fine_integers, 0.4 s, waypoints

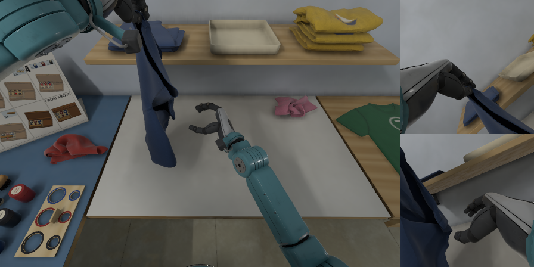R 551 11 186, 42 85 -32, 90 -33 29, 55, tips 15 12 124, 21 82 126, 4 82 126. L 538 116 482, 70 -12 -71, -70 12 -71, 0, tips 12 -42 123, 24 -48 125, 4 -53 125. Base. Head 0 50. Camera 130 0 605, 65 0 -76, 0 -100 0
55088,1149,18623,-16908,-14684,-14783,5493,1506,1212,12435,2119,8169,12558,443,8243,12552,53797,11646,48179,-16231,19281,-8041,0,1162,-4213,12345,2386,-4818,12502,433,-5312,12458,0,0,0,-5,8669

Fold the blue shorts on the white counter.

55061,1171,18644,-16906,-14688,-14781,5486,1517,1179,12437,2086,8188,12554,439,8260,12545,53777,11660,48218,-16230,19276,-8039,56,1721,-5917,11579,1979,-3643,12006,437,-4820,12189,15,-1,0,-12,8644
